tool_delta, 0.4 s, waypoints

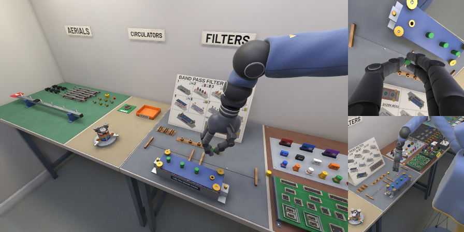R 155 453 426, -11 99 4, -99 -11 1, 2, tips 0 -13 176, 15 10 178, -15 12 178. Camera 576, 0 57 82, 100 0 0

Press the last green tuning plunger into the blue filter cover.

R586510506500493543498t500506498i500496499m500496499
